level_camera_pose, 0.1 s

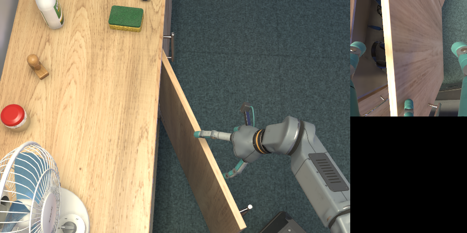R 120 1074 341, -56 81 18, 78 58 -23, 142, tips 0 -80 147, 69 40 147, -69 41 147. Camera 1779, 0 93 37, 100 0 0
R530768335444581518578558477142t500500500i500500500m500500500

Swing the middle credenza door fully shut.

R516768329438578510577563489142t500499500m498500499
